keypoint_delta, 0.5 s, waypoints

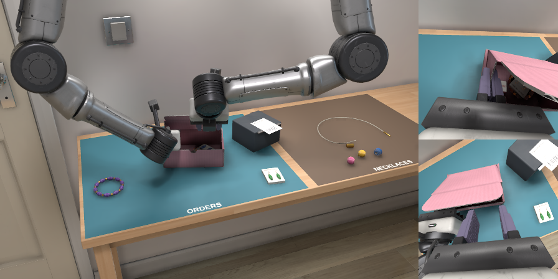R -5 473 876, -1 77 64, 100 0 2, 40. L -134 560 944, -2 41 91, 100 -1 3, 1. Base. Camera 650, 0 52 86, 100 1 0

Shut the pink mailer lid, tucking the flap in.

R466466551502533450502533450 L500500500517500501483500500 B500500500
